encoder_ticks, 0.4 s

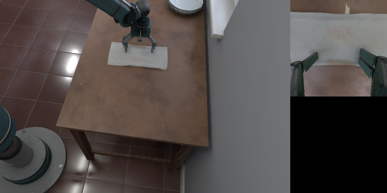R joints 52 54 138 0 90 -55, 611 -747 769, 0 0 -100, -5 100 0, 150. Torso joints 176. Camera -346 -822 1801, 52 0 -86, 12 -99 7
2641,2659,3614,2049,3073,1425,150,176

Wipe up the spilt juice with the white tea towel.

2615,2680,3592,2050,3067,1451,150,176
